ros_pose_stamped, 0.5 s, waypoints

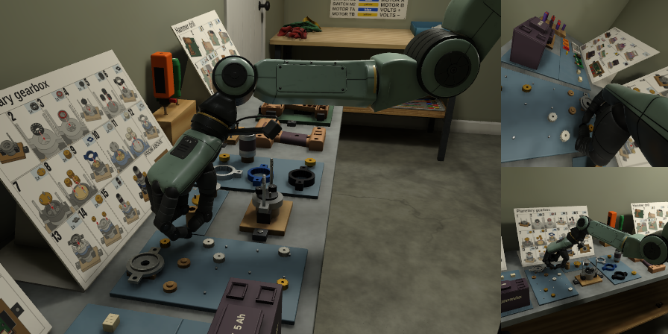R 725 11 25, 5 3 -100, 81 58 6, 0, tips 22 41 129, 25 68 131, 8 52 79, -13 49 71. Camera 753 659 437, -19 -89 -42, -98 21 0
pose: {position: {x: 0.7248, y: 0.0114, z: 0.0249}, orientation: {x: 0.458, y: 0.889, z: 0.027, w: 0.014}}
gripper: {position: 0.0000}
thumb: {thumb_x: 0.0223, thumb_y: 0.0414, thumb_z: 0.1287}
index: {index_x: 0.0247, index_y: 0.0676, index_z: 0.1313}
middle: {middle_x: 0.0084, middle_y: 0.0524, middle_z: 0.0790}
ring: {ring_x: -0.0133, ring_y: 0.0495, ring_z: 0.0705}

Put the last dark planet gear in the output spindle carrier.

pose: {position: {x: 0.6791, y: -0.0072, z: 0.0725}, orientation: {x: 0.533, y: 0.846, z: 0.025, w: 0.013}}
gripper: {position: 0.0003}
thumb: {thumb_x: 0.0224, thumb_y: 0.0463, thumb_z: 0.1266}
index: {index_x: 0.0255, index_y: 0.0627, index_z: 0.1289}
middle: {middle_x: 0.0084, middle_y: 0.0534, middle_z: 0.0759}
ring: {ring_x: -0.0133, ring_y: 0.0505, ring_z: 0.0675}
